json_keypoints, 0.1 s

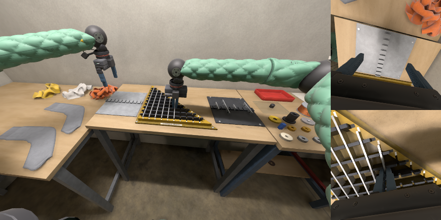R 651 13 37, 0 0 -100, 0 -100 0, 5. L 716 393 147, 0 0 -100, 100 0 0, 110. Base. Head 6 39. Camera 147 12 414, 77 8 -63, 11 -99 0
{"right": {"points": [651.3, 12.6, 156.8, 651.4, 25.1, 36.8, 651.4, 0.3, 36.8]}, "left": {"points": [715.9, 393.3, 267.2, 781.0, 393.1, 147.3, 651.0, 392.6, 147.2]}, "base": [0.0, 0.0, 0.000], "head": [0.108, 0.673]}

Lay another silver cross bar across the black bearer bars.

{"right": {"points": [651.8, 12.8, 158.1, 651.7, 32.1, 38.1, 651.7, -6.0, 38.0]}, "left": {"points": [715.9, 393.0, 267.5, 780.9, 392.9, 147.5, 650.9, 392.5, 147.5]}}
